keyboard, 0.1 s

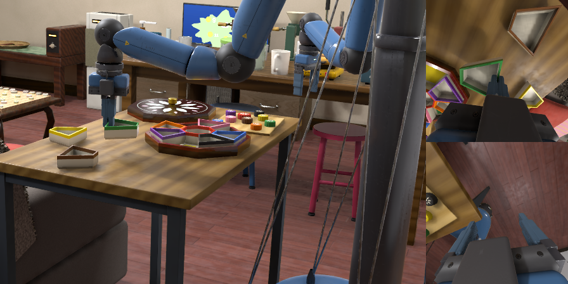R 337 393 2190, 0 100 0, 61 0 79, 94. L -247 397 1614, -1 100 0, -100 -1 2, 3. Base. Camera 480, 1 26 97, 100 -5 0

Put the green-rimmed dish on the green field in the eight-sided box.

L> d13 r3 w18 e5 x2
